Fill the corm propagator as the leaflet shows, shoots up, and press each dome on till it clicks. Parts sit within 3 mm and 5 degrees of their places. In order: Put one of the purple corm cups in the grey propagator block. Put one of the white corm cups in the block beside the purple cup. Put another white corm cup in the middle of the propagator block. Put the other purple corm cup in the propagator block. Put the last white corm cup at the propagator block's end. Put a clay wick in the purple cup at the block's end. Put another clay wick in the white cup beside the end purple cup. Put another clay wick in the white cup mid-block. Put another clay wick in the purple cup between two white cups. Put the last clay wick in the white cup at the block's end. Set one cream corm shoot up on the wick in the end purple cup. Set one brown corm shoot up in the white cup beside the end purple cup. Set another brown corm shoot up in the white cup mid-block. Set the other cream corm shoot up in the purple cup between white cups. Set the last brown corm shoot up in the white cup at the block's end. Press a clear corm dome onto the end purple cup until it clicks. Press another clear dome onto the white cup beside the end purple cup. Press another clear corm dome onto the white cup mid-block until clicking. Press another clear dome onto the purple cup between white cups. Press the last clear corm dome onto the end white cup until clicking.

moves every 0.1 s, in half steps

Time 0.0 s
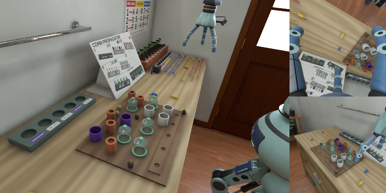C530 R578548474499600500458500409142t500418647i571541647m429541647e623453408

hold
B500501500
B501505501
B503510501
B504515502
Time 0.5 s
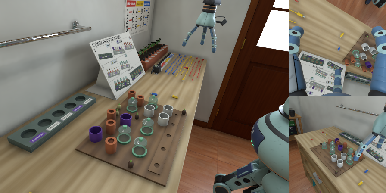C530 R577548473499600500458500409142t500418647i571541647m429541647e622453406

B505519503
B506523504
B507527504
B507530504
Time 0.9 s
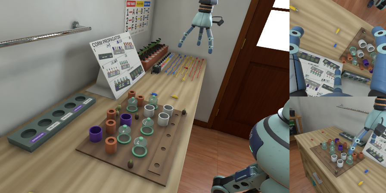C530 R569548465499600500459500409142t500418647i571541647m429541647e615453398

B508532504
B509535505
B509536505
B509537505
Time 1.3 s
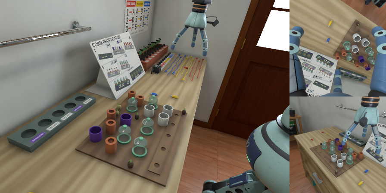C530 R558548451500600500460500408142t500418647i571541647m429541647e605453386

B510538505
B509537505
B509536505
B509534505
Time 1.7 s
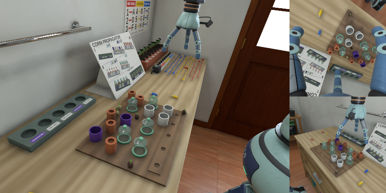C530 R547548437500600500462500408142t500418647i571541647m429541647e595453372

B508532505
B507530505
B506526504
B506522503
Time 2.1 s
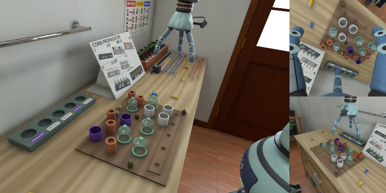C530 R538548425500600500463500407142t500418647i571541647m429541647e586453361

B505517502
B504513502
B502509501
hold
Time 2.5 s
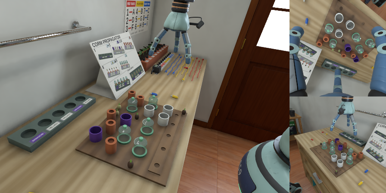C530 R533548420500600500463500407142t500418647i571541647m429541647e583453356

hold
hold
hold
hold
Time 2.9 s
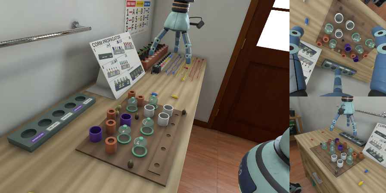C530 R534548420499600500463500407142t500418647i571541647m429541647e583453356

hold
hold
hold
Rt500512505i494497503m505497503
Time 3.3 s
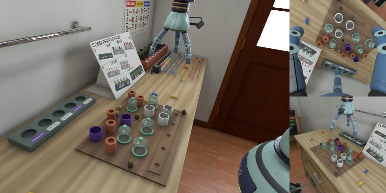C530 R534548420499600500463500407142t500418647i571541647m429541647e583453356

Rt500544510i483492507m516491507
Rt500574505i463482510m535479510
Rt500592484i452477507m545473507
Rt500571476i457479502m541476502
